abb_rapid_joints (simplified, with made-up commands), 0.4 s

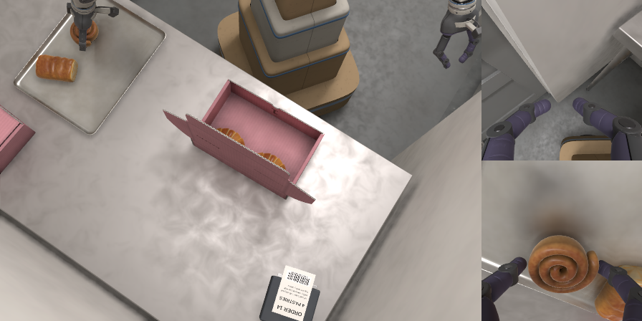R joints -6 6 80 95 8 -86 -67, 16 -667 36, -9 -26 -96, 94 -34 1, 82, tips 0 -51 146, 0 48 146. L joints 11 8 -28 106 28 -82 91, 462 211 129, 55 0 -84, 1 -100 0, 26, tips 0 22 146, 0 -21 146. Torso joints 666. Base. Camera 786 -468 1360, -21 7 -98, 33 94 -1
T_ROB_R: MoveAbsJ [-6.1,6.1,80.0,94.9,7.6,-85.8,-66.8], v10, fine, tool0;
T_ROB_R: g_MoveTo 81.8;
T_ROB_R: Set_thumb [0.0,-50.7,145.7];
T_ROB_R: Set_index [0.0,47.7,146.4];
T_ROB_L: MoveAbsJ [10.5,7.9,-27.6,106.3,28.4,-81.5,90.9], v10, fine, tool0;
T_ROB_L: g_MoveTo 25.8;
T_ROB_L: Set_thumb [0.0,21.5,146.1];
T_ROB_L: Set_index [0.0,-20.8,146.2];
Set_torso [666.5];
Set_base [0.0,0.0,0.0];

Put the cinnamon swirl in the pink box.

T_ROB_R: MoveAbsJ [-4.6,2.6,81.7,115.2,6.3,-98.0,-69.0], v300, fine, tool0;
T_ROB_R: g_MoveTo 67.1;
T_ROB_R: Set_thumb [0.0,-46.8,145.8];
T_ROB_R: Set_index [0.0,42.4,146.4];
T_ROB_L: MoveAbsJ [10.5,7.8,-27.5,106.3,28.4,-81.5,90.9], v10, fine, tool0;
T_ROB_L: g_MoveTo 26.3;
T_ROB_L: Set_thumb [0.0,21.8,146.2];
T_ROB_L: Set_index [0.0,-21.2,146.3];
Set_base [-0.1,0.0,0.0];
